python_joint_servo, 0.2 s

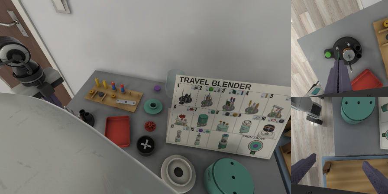R joints 52 67 -45 122 -97 105 -52, 371 -319 963, 0 0 -100, 98 18 0, 128. L joints 95 125 -103 129 -97 85 101, 192 498 912, 1 -1 -100, 100 10 1, 1. Torso joints 393. Base. Head 36 49. Camera 133 46 1359, 53 39 -75, 59 -81 0
right.servo_j([0.913, 1.176, -0.793, 2.129, -1.693, 1.830, -0.910])
right.gripper.move(0.128)
left.servo_j([1.659, 2.175, -1.795, 2.253, -1.696, 1.477, 1.759])
left.gripper.move(0.001)
torso.move(0.393)
base.move(0.000, 0.000, 0.000)
head.move(0.630, 0.855)

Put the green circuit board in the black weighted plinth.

right.servo_j([0.911, 1.177, -0.793, 2.130, -1.694, 1.829, -0.910])
left.servo_j([1.669, 2.176, -1.911, 2.239, -1.774, 1.400, 1.751])
left.gripper.move(0.000)
